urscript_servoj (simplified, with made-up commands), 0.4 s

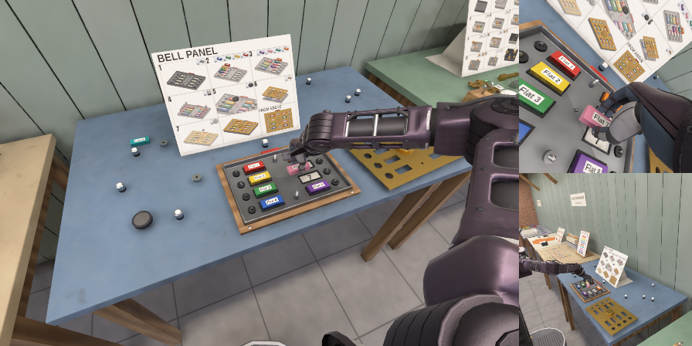R joints 94 63 -117 105 52 -52 65, 512 -297 62, -9 -6 -99, 99 -11 -8, 19, tips 13 22 104, 21 53 106, 6 55 105, -8 35 47, -18 35 43. Torso joints 694. Base. Camera 123 -31 562, 61 -24 -76, -36 -93 0
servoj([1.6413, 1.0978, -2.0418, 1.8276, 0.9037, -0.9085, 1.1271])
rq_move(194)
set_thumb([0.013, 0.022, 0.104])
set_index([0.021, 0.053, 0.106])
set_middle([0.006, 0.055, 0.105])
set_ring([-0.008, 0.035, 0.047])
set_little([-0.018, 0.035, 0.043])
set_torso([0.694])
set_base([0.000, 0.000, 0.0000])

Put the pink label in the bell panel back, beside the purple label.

servoj([1.6025, 1.1701, -2.0710, 1.7607, 0.9168, -0.7844, 0.9995])
rq_move(242)
set_thumb([0.015, 0.036, 0.100])
set_index([0.019, 0.042, 0.102])
set_middle([0.005, 0.049, 0.103])
set_ring([-0.009, 0.036, 0.047])
set_little([-0.018, 0.034, 0.044])
set_base([0.000, 0.000, -0.0001])
